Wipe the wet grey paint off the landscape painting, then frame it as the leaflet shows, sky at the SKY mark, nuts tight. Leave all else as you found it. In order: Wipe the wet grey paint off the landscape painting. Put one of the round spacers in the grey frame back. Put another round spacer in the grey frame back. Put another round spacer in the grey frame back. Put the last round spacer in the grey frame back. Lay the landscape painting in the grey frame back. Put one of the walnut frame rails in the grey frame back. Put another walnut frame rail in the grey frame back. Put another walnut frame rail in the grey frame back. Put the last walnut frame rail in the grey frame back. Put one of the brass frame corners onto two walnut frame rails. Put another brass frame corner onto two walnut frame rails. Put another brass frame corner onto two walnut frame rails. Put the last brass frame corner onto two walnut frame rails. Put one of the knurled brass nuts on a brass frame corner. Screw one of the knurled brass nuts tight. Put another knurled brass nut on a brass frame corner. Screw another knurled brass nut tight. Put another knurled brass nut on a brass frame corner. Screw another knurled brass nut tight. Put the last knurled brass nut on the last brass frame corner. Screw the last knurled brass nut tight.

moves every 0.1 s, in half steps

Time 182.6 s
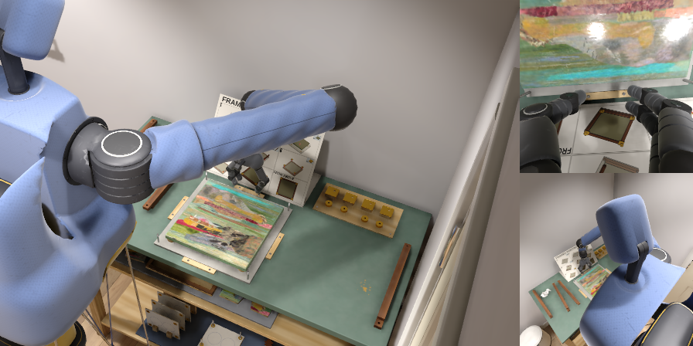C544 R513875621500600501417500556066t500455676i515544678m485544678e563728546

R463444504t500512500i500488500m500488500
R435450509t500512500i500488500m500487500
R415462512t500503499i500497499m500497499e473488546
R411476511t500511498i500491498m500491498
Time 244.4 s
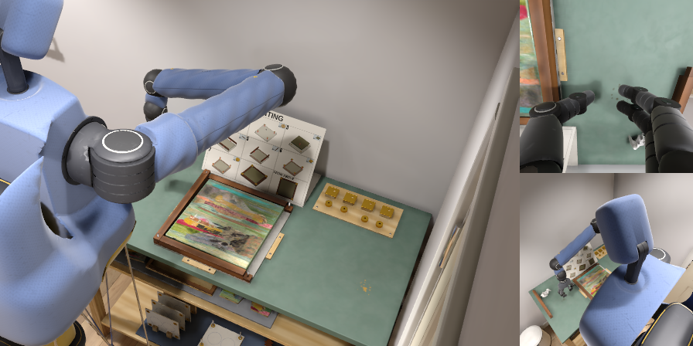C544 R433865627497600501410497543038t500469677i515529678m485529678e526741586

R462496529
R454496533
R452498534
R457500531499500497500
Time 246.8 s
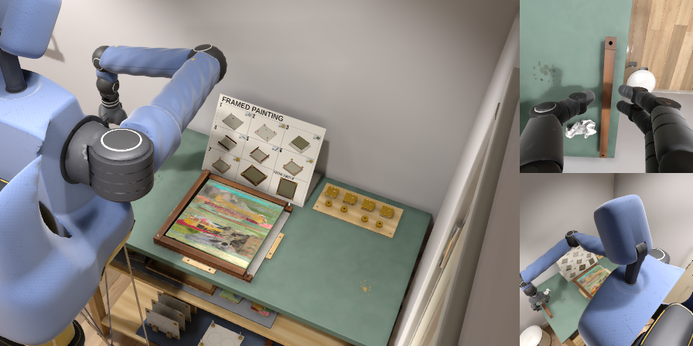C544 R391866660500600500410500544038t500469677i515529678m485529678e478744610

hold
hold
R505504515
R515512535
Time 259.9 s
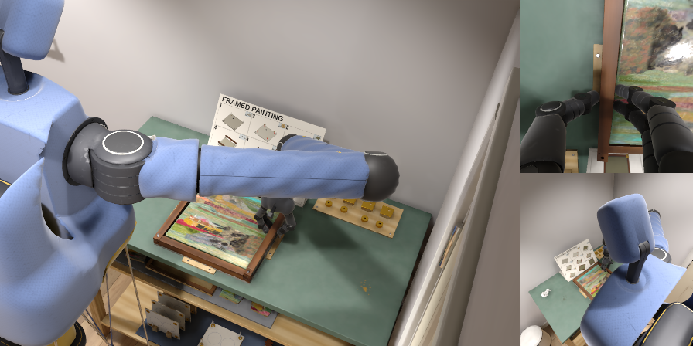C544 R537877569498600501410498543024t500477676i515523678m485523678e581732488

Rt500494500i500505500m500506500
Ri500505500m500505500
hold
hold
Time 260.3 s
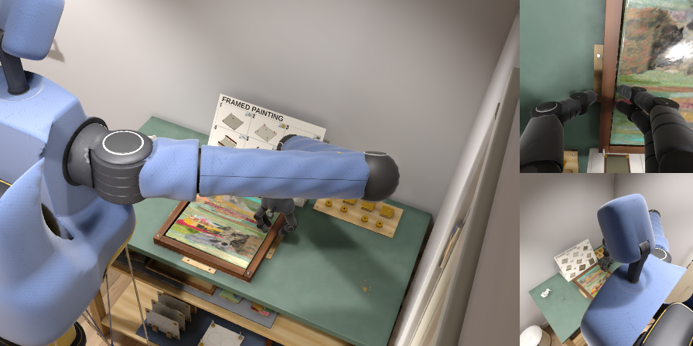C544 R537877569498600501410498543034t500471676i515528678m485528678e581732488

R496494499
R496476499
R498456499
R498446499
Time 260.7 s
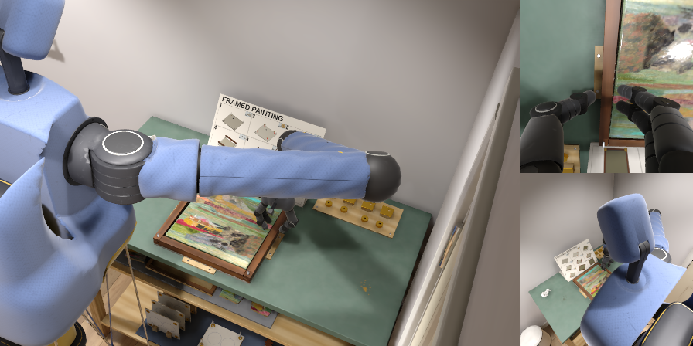C544 R537871569498600501410498543035t500471676i515528678m485528678e581731486

R498448499e503476484
R496458499e502482488
R496468499500500500500e501486490
R498482499
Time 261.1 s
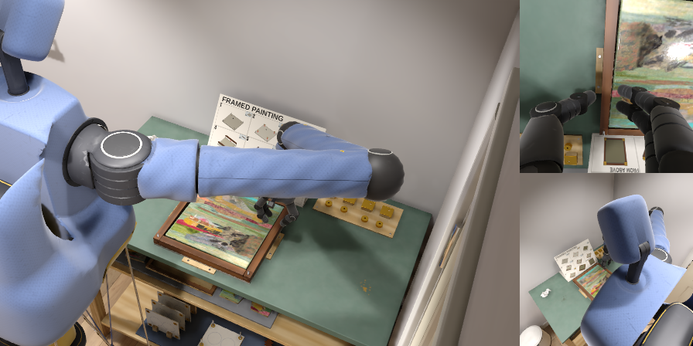C544 R537864569498600501410498543035t500471676i515528678m485528678e582727484

hold
hold
hold
Rt500499501i500501501m500501501
Rt500490504i500509503m500509503
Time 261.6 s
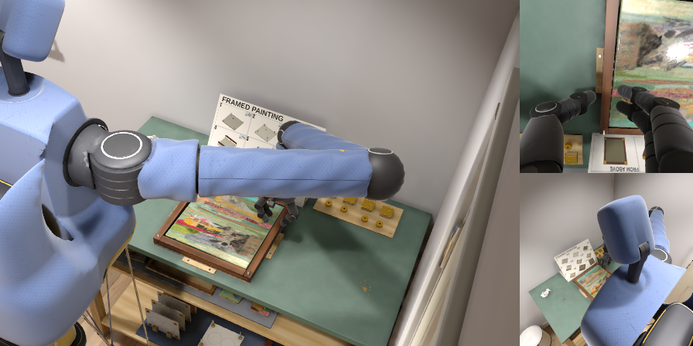C544 R537863569498600501410498543035t500470676i515528678m485528678e582726484

Rt500472506i500528505m500523504
Rt500450503i500549502m500546503
Rt500452498i500550498m500548499
Rt500467495i500532496m500535497
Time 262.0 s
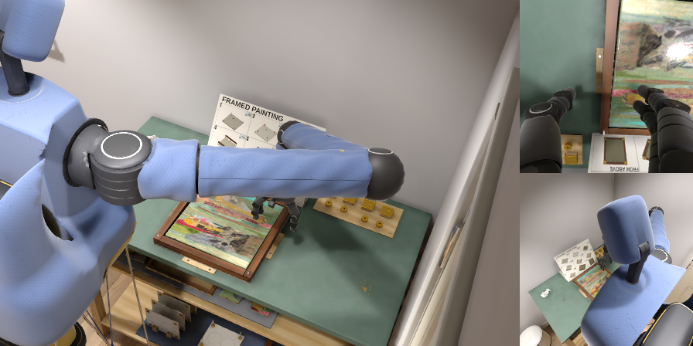C544 R537863569498600501410498543123t500425682i515573683m485569683e582726484

Rt500483495i500518495m500521495
Rt500490496
Rt500494498
R493496502t500503499i500497499m500497499
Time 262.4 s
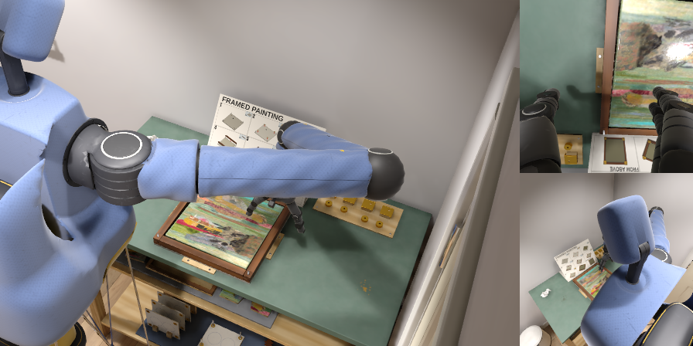C544 R537863569498600501410498543152t500407676i515590678m485589678e582726484

R478496513t500513500i500488500m500488500
R461496531i500488500m500488500
R443498548t500511500i500489500m500489500
R434498555t500508500i500489500m500489500
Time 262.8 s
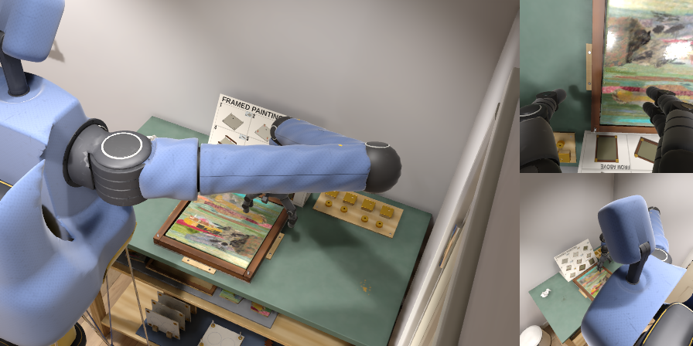C544 R532863573498600501410498543136t500419677i515578678m485578678e581727493

R438498548t500507500i500489500m500489500e488506574
R451496538501500498500t500506500i500489500m500489500
R460496530t500506500i500489500m500489500
R463498527500500500500t500507500i500488500m500489500
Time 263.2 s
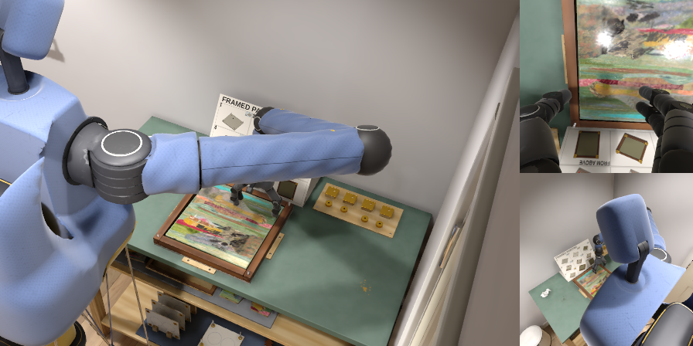C544 R520863584499600501410498543112t500429677i515563678m485563678e578728506

R455496537t500508500i500488500m500488500
R446496544t500509500i500488500m500488500e484504564
R451498538t500509500i500488496m500488497
R462498529t500509500i500488491m500488491
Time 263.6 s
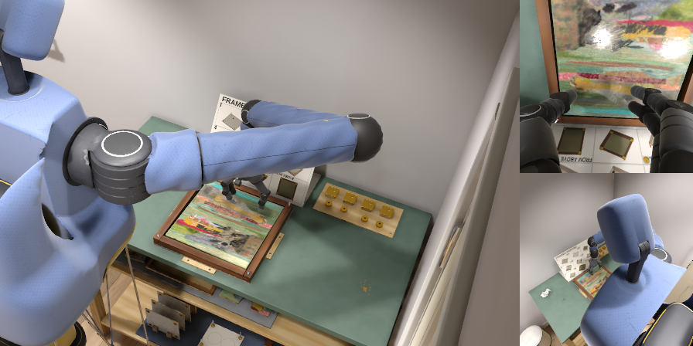C544 R510863592499600501410498543087t500439677i515549677m485549678e575729519

R460496528t500509500i500488485m500488486
R453496536501500498500t500509500i500488486m500488485
R450496539t500511495i500489490m500489490
R452498538t500512490i500497496m500497495e475504559
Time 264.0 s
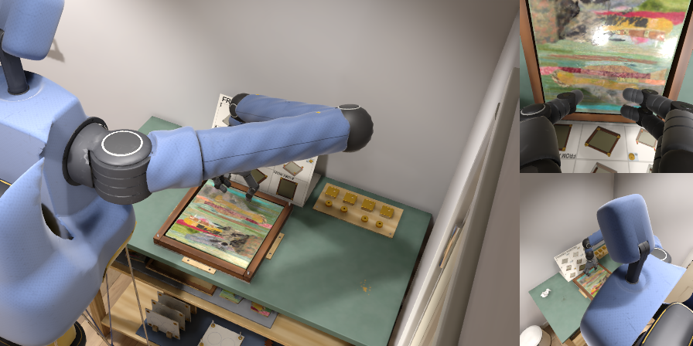C544 R502863599499600501410499543059t500451676i515533661m485533661e571731530

R459498532t500512486i500497499m500497499
R462498529500500500500t500512486i500497500m500497500
R460496530t500510491
R456496533t500506497i500499500m500499500
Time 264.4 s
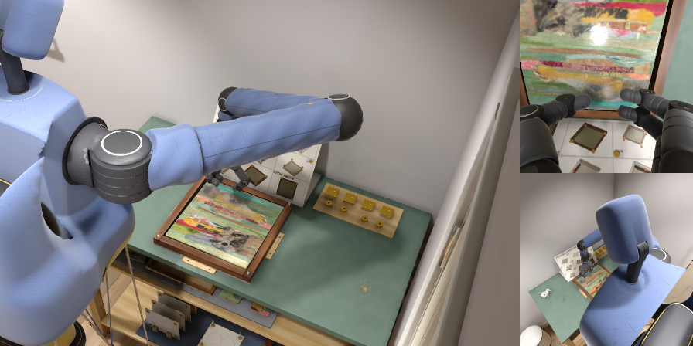C544 R494863606499600501410499543040t500467660i515529660m485529660e566731540

R460498530t500498504i500497499m500497499
R465498526t500494502i500499500m500499500
R471498522t500500498e484502528
R471498522i500501500m500501500e480502531
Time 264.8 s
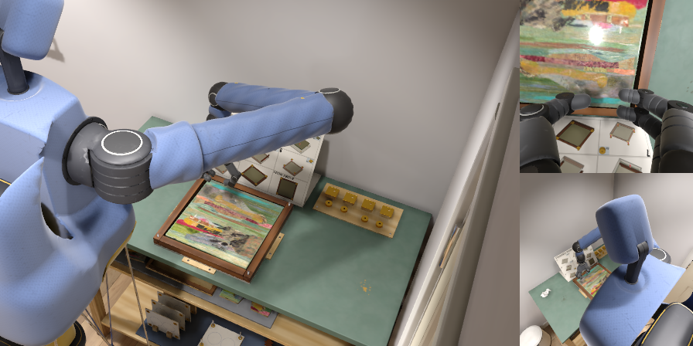C544 R486864612499600500410499543040t500465661i515527660m485527660e561732549

R465506528e473510539
R454516535t500504499e469516546
R452528538t500503500e464526549
R455536537501500498500
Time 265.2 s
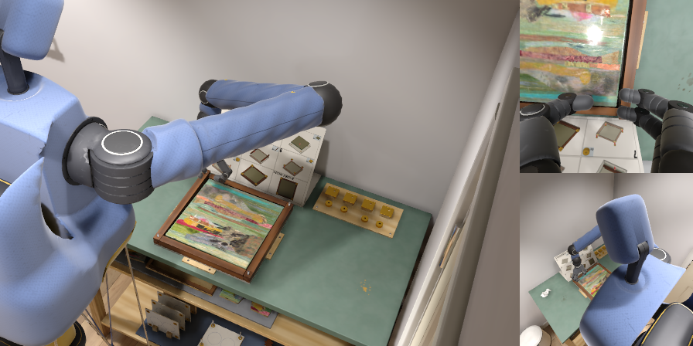C544 R478867618499600500410499543036t500469658i515528660m485528660e555735558

R459538532
R463534525
R472526520
R478518513
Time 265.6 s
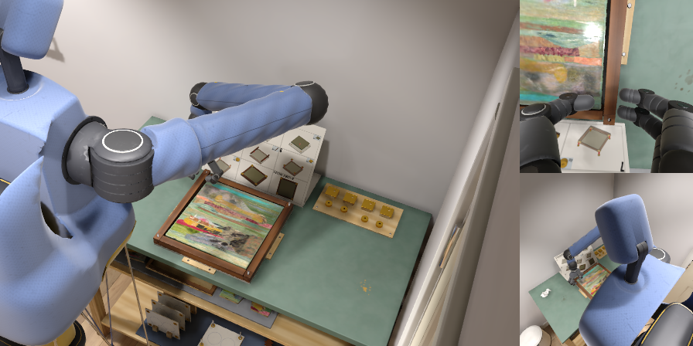C544 R471875624500600500410500543035t500470658i515528660m485528660e548741566

R489508507
R495500502500500500500
hold
hold
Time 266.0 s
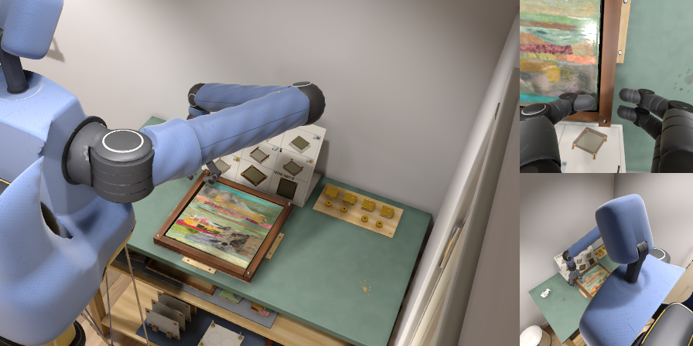C544 R470876625500600500410500543035t500470658i515528660m485528660e546742567

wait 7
R499508497
R499520497
R498524499
R496520499
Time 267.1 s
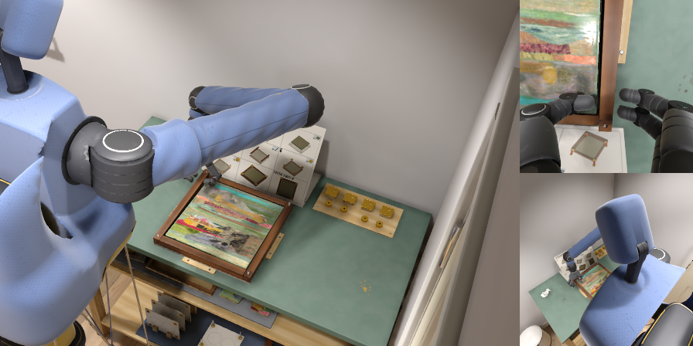C544 R470880625500600500410500543035t500470658i515528660m485528660e546745567

R496510499
hold
hold
Rt500508500i500492500m500492500
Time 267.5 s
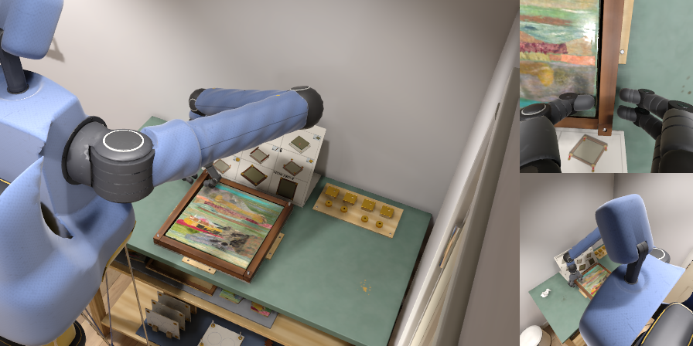C544 R470881625500600500410500543035t500470658i515528660m485528660e546746567

Rt500511500i500488500m500488500
Rt500499500i500500501m500499500
Rt500500499i500500499m500500499
Rt500501500i500496500m500496500
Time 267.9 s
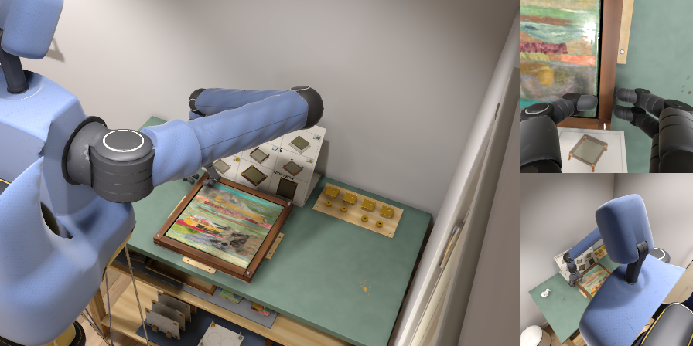C544 R470881625500600500410500543025t500475658i515523660m485523660e546746567

Rt500503500i500495500m500495500
Rt500504500i500495500
Rt500501500i500499500m500500501
Rt500502499i500498499m500498499
Rt500502500i500499500m500498500
Rt500501499i500498499m500498499
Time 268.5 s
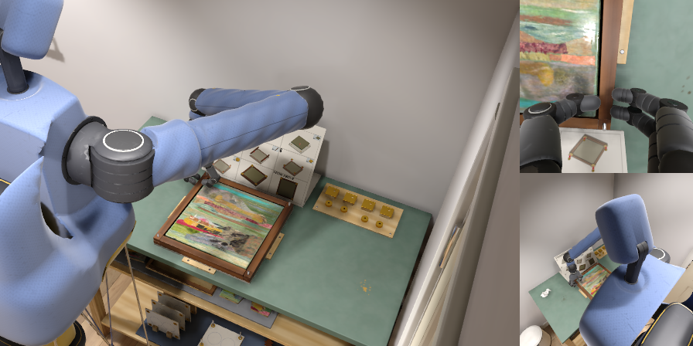C544 R470881625500600500410500543014t500480658i515517660m485517660e546746567

Rt500504499i500496499m500497499
Rt500501500i500499500m500499500
Rt500502500i500499500m500498500
R499498497t500500501i500502501m500501501
R498498495
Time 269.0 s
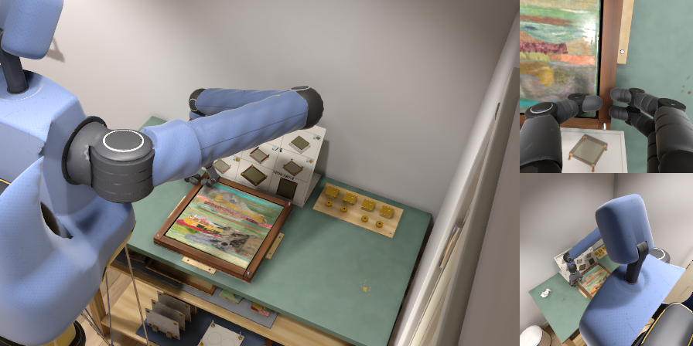C544 R470881625500600500410500543010t500482658i515515659m485515660e546746567

R498498493
R500498494
hold
R496498499
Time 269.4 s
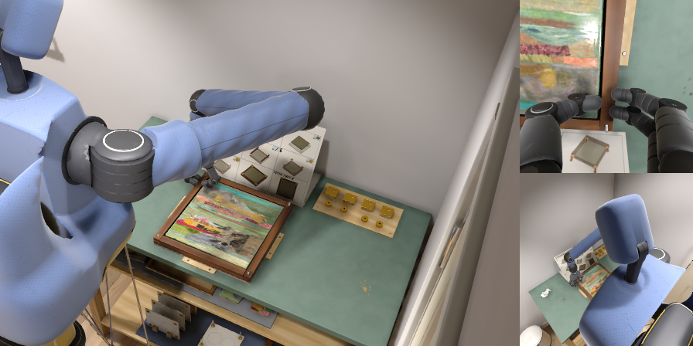C544 R471881624500600500410500543012t500482658i515516660m485516660e546746566

R491498501e495496507
R488498504
R489498507
R492498504
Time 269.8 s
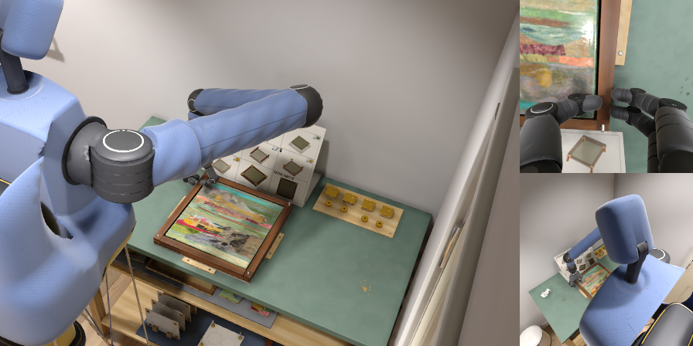C544 R469882625500600500410500543012t500482658i515516660m485516660e545745568

R497498503
R502498501
R505498498
hold
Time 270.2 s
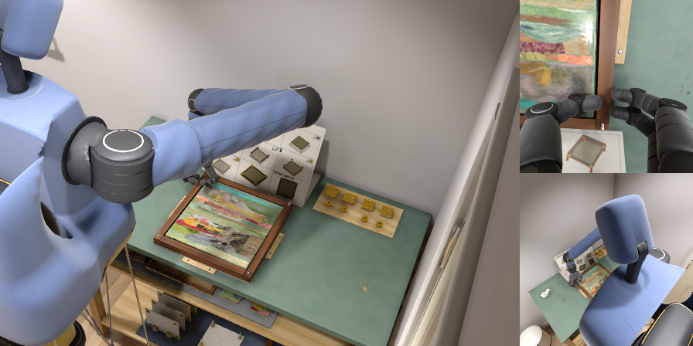C544 R470882626500600500410500543012t500482658i515516660m485516660e545745568

R501498496t500492500i500508500m500509500
R501498498t500489500i500512500m500514499
Rt500490500i500510500m500512500
Rm500506500
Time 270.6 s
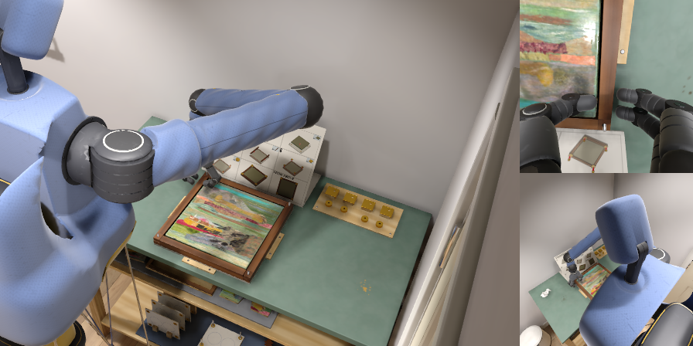C544 R470882625500600500410500543032t500473658i515526660m485527660e545745567

Rm500501500
hold
Rm500499500
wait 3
R501478496t500493501i500507501m500507501
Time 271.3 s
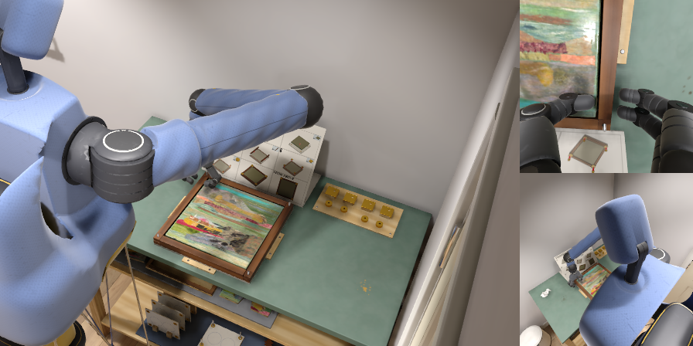C544 R470882625500600500410500543035t500470658i515528660m485528660e545745567

R506458494
R521450484500498500500
R539456469500496500500i500503500
R565460453500492500500e552464438
